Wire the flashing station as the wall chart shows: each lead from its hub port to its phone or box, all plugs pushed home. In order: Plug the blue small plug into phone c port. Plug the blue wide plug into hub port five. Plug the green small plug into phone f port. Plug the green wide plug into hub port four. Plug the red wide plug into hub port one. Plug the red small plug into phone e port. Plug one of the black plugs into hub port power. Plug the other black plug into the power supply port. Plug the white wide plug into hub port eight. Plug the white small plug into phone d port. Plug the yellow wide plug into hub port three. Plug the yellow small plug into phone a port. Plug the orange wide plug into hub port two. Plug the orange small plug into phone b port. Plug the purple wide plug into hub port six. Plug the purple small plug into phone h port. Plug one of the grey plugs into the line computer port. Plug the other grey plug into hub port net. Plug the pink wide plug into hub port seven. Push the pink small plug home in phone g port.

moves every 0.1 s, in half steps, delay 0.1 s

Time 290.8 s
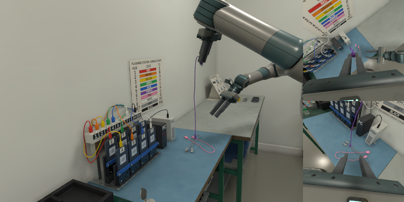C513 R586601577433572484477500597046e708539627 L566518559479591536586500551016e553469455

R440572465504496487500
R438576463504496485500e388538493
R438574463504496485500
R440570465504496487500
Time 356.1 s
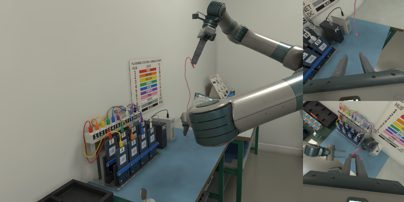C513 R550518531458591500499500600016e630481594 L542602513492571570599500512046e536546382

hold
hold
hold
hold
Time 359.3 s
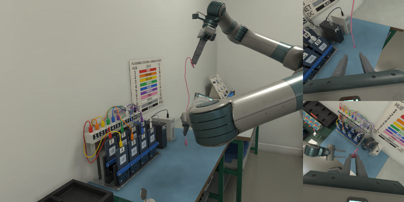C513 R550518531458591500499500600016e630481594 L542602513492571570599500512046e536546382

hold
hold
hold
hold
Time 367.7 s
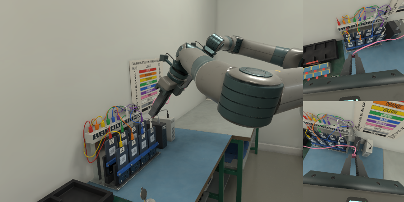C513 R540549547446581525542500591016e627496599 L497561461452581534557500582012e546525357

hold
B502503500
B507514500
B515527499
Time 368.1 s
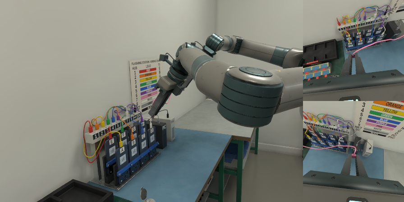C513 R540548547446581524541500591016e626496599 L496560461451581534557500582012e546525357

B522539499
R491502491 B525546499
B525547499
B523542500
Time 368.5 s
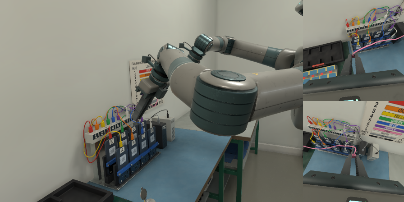C513 R519549535447581525542500591016e607497586 L475562449452581534557499582012e525525345

B518532500
B511519499
hold
hold
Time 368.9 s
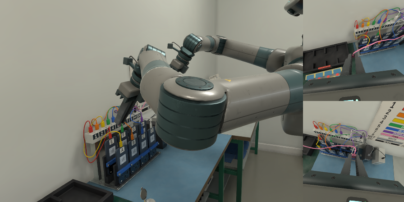C513 R510549529447581525542500591016e598496582 L467561443452581534557499582012e516525339

hold
hold
hold
hold
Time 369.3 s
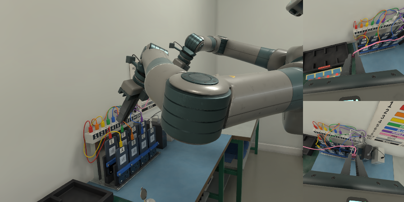C513 R512548530446581525542500591016e598496581 L468561444452581534557500582012e516525340

hold
hold
hold
hold
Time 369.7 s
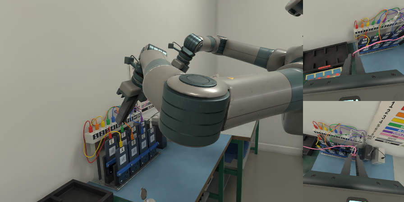C513 R511549530446581525542500591016e598496581 L467561443452581534557500582012e516525339

L502500500
R500500498 L500500498
R490502500 L494496499
R474504502500502502500 L484492500500502502500
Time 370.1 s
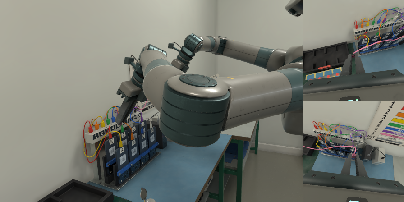C513 R511549529447581525542500591016e598496581 L467561443452581534557500582012e516525339

R442508503503504504500 L464486502502504502500
R408514504503506506500 L444480503503508504500
R379518505503506508500 L427476501503510506500
R365520505504506510500 L417472501503510508500
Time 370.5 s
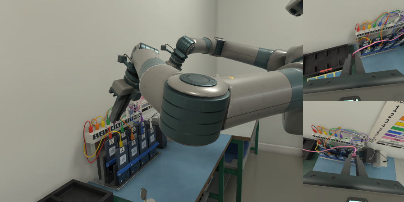C513 R499551530446580527544499590016e593498577 L460559443452580536560499580012e516525340

R361522506504506512500 L415472501503510508500
R363524507504506512500 L417472501505510505500
R382530506504506510500 L429480501503508506500
R404540507504504510500 L447490500503506506500
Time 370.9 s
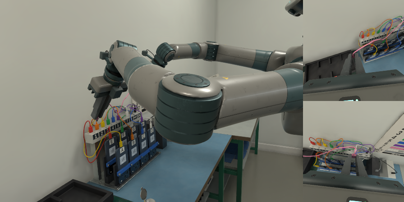C513 R472556531444577531548500588016e578505562 L443555443453578541565500576012e514525343

R436554508 L468504501
R461562512 L486516500
R479566511 L498522500
R486566512 L502524500
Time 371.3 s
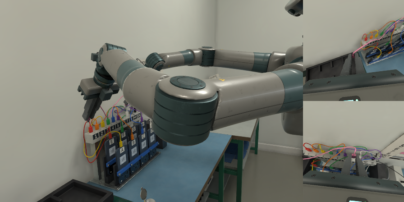C513 R462566532442575532549500587016e573512558 L439557443452576543566500575012e513526344

R491554507 L504520499
R493538505 L504514501
R498520502 L504506501
hold
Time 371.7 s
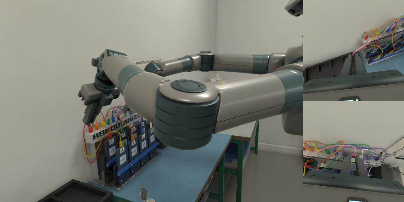C513 R461574533442575532549500587016e572517557 L439560443451576543566500575012e514528343

hold
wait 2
R502500500
hold
L502498500
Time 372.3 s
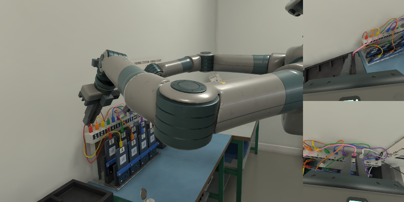C513 R461575533442575532549500587016e572517557 L439560443452576542566500575012e514528343

R504496501500502500500
hold
L504496499
R502498500500500500500
hold
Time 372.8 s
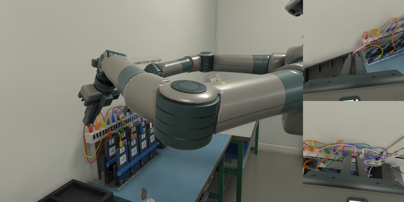C513 R461575533442575533549500587016e572517557 L438560443452576542566500575012e514528343

hold
R497502505
R489510508
R489516508
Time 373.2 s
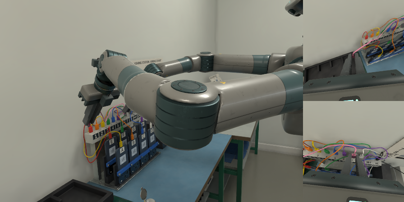C513 R460575533442575533549500587016e572518556 L439560443452576542566500575012e514528343

R494518503
R496512503
R494504503
R489500506
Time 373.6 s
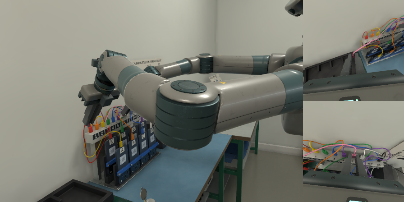C513 R458578534442575533549500587016e571520555 L439560443452576542566500575012e514528343

R485498506
R485498504
R488498504
R500498502
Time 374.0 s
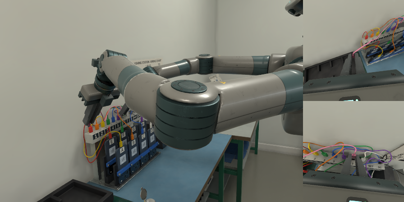C513 R455579535442575533549500587016e570520552 L439560443452576542566500575012e514528343

R514496500
R522496497
R521496495
R514500498
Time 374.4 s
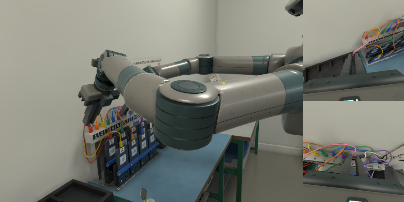C513 R456579535442575533549500587016e571520554 L439560443452576543566500575012e514528343

R504502499
R500504502
R500508500
R502512502
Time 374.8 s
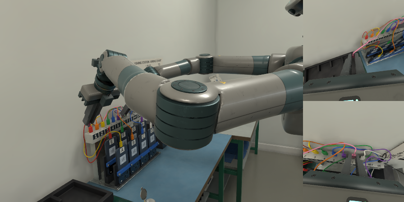C513 R457579534442575533549500587016e571520554 L439560443452576543566500575012e514528343

R502516502502500502500
R504518501503500504500
R504524499503498506500
R504526499503498506500
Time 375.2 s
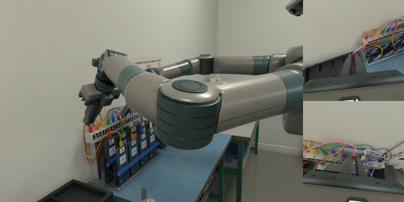C513 R457580534441573534549500587016e571521554 L439560443451576543566500575012e514528343

R504528501
R502524502500500500500
R502520502
hold
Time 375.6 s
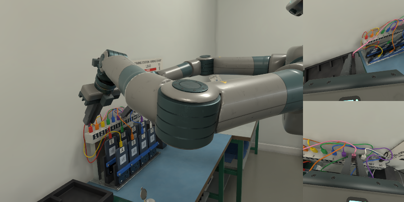C513 R457581534437570535549500587016e571522556 L439560443451576543566500575012e514528343

hold
R504514501
R504508499
R504502499
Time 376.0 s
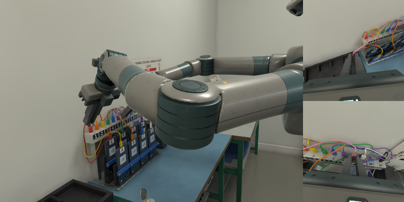C513 R457581534437570535549500587016e571522556 L439560443452576542566500575012e514528343

R504498499
R504496499
R504494499
hold
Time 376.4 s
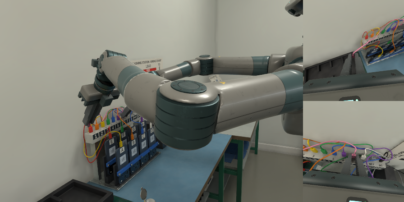C513 R457581534439571535549500587016e571522556 L438560443452577542566500575012e514528343

hold
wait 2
R504496499500500502511
hold
hold
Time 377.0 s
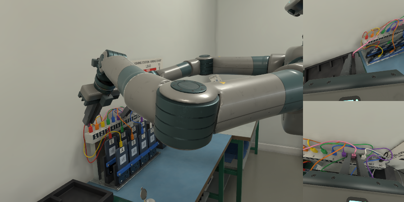C513 R457581534438571534549500587027e571521555 L439560443452576542566500575012e514528343

R506496501
R512488498
R521472493
R532454485
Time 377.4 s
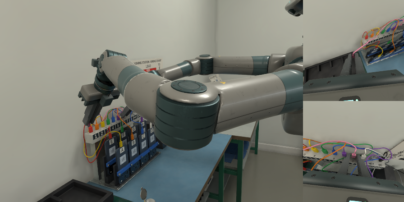C513 R458580534438571535549500587027e571521556 L439560443452576542566500575012e514528343

R540436482 L505496503
R546424485500500498500 L507498509
R560426495497500492500 L517500532500498498500
R578436508492500487500 L529502558497494496500
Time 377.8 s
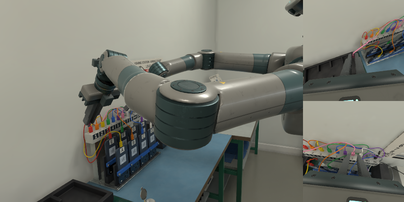C513 R466567531439571534549500587027e575512560 L439560445452577542566500575012e513528344

R605456522489500481500 L545504592495490497500e461494573
R629476536486500478500 L557506619495488497500e452492597
R646488540486502474500 L565508634495488495500e449492615
R654496541484502472500e544488550 L568508637495488495500e453492629
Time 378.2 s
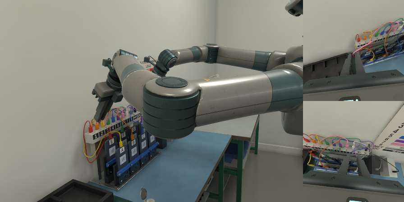C513 R486562536448580529549500587027e586506573 L448562463451579538561500579012e506526359

R656496538483500470500e581492576 L568510637495486495500
R656496538483500470500 L568510637495486495500
R656494540483500470500 L568508639497486494500
R658496540483500470500 L569508641497488494500
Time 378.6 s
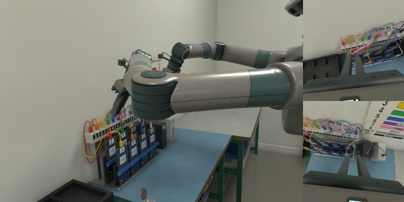C513 R512561542462590521549500587027e601504586 L459564487452582531554500584012e499525383

R658494538483500470500 L569510641497488494500
R656494538483500470500 L568512637497488494500
R650494537483500470500 L562518622497488496500
R639494533485500472500 L551528603497490496500
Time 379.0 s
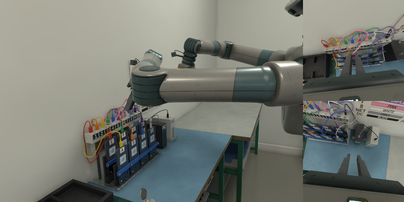C513 R535560549475596514549500587027e614504594 L469566509452584526549500587012e499524404

R609496523488500478500 L531544572
R577496514492500485500 L513558543500496498500
R543498505495500491500 L499568518
L495568507
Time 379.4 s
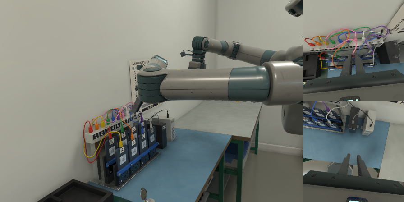C513 R553560553486599507549501587027e627505601 L474574521453585523545501589012e501526421

L494556503
L496540501
R502498500
L502506498
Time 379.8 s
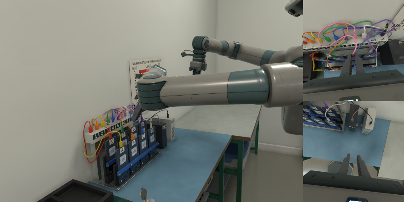C513 R554560553487599506549501587027e629505602 L472584522453585523545500589012e501532422

hold
hold
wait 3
R499498496 L499498496
R499498492 L499498494
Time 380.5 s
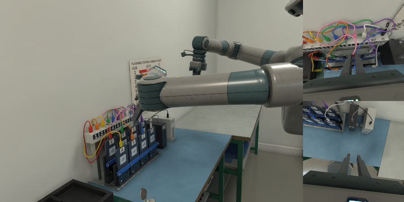C513 R554560554487599506549501587027e629505602 L472584522453585523545500589012e501533421

hold
hold
hold
hold
L490504504
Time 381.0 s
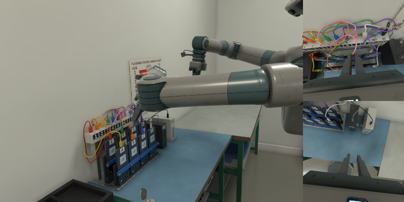C513 R554560553487599506549501587027e628505601 L472585522453585523545500589012e501533421

L481512509
L483518509
L491518505
L501512504
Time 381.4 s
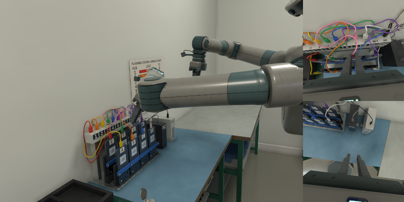C513 R554560553487599506549501587027e628505601 L470587523453585523545500589012e501533422

L505504505
L508500511
L510498513
L510498513
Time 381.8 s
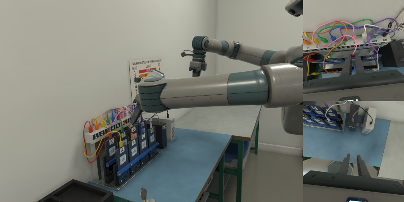C513 R554560553487599506549501587027e628505601 L470588525453585523545500589012e502534424

hold
L499498496
L493498483
L493496479
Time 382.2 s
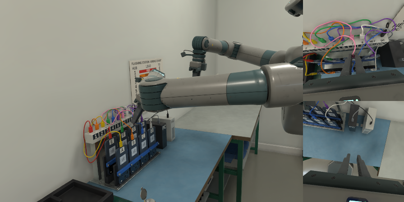C513 R554560553487599506549501587027e628505601 L471588526453585523545500589012e502534425

L497498480
L496500488
L495504495
L496506499
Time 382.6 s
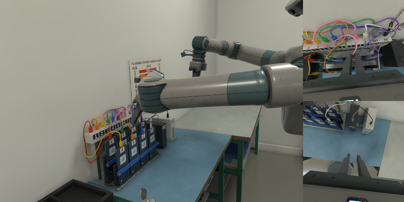C513 R554560553487599506549501587027e628505601 L470588524453585524545500589012e501534422

L500510498
L500512498
L502516498503500504500
L502518498503500504500
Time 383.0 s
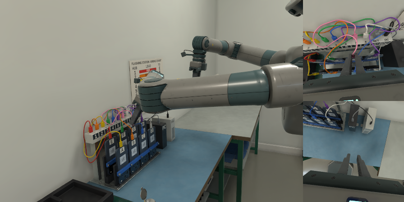C513 R554560553487599506549501587027e628505601 L469589524452585524545500589012e501535422

L502522498503500506500
L502524498503500504500
L502528498502500502500
L502528498500500500500
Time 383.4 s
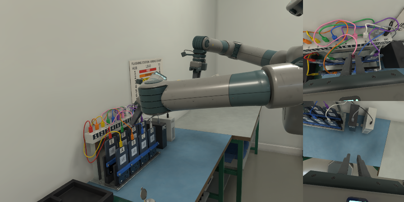C513 R555560553487599506549501587027e628505601 L470589523448582526545500589012e501536421

hold
hold
hold
L502514498
L502504498
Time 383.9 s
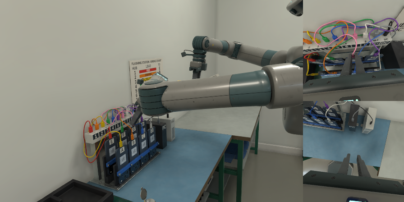C513 R555560553487599506549501587027e628505601 L470589523447580527545500589012e501537421

L500500498
L498500500
hold
hold
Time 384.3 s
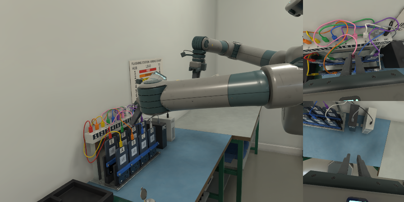C513 R554560553488599506549501587027e628505601 L470589523449582525545500589012e501536421

hold
hold
L502510498505500507500
L506518497508500515500
L507520495511500519500
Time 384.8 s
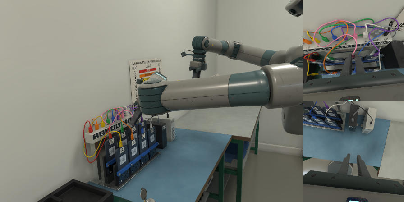C513 R554560553487599506549501587027e628505601 L470589523445579527545500589012e501537420

L505520495511500517500
L505524495
L504528497
L504528497
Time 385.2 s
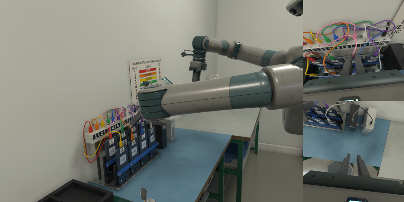C513 R554560553487599506549501587027e628505601 L470589523438572532545499589012e501539417

hold
L504528497497500494500
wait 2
L502524498492500487500
L500522498489500481500
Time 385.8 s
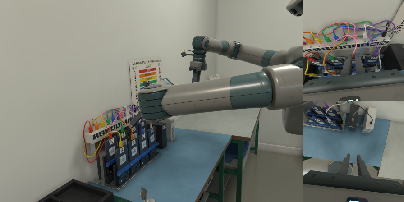C513 R554560553487599506549501587027e628505601 L470589523437571532545499589012e501539417

L500520498486500476500
L500520498486500476500
L500520498486498476500
L500520500486498476500
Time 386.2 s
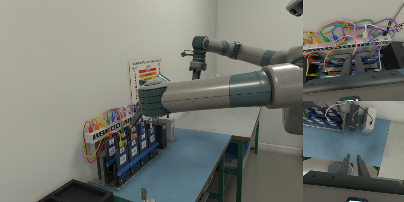C513 R554560553487599506549501587027e628505601 L470589523445579528545500589012e501537420

L500520500486498478500
L500520500489500479500
L502524498492500485500
L502526498
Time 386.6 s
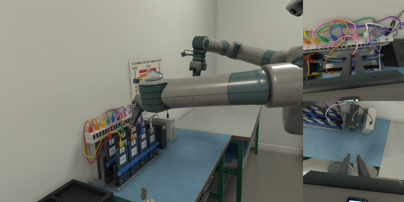C513 R554560553487599506549501587027e628505601 L469589524456587521545501589012e502534424

hold
hold
hold
L498514500505500509500
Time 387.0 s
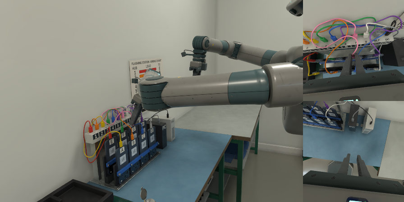C513 R555560553487599506549501587027e628505601 L469589524457588521545501589012e502534425

L496502501511500521500
L496496503513500518500
L494494503
L494494503
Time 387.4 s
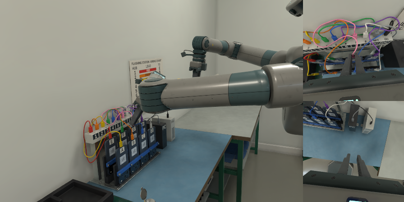C513 R554560553487599506549501587027e628505601 L469589523450583525545500589012e501535422

L494494503503498504510
L494494503503498506506
hold
hold
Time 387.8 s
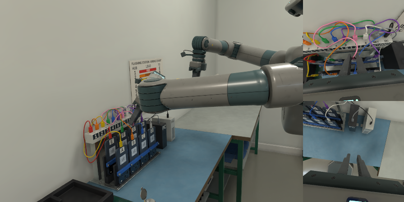C513 R554560553488599506549501587027e628505601 L468589524449582525545500589018e501535422

hold
L502494498
L502492498
hold
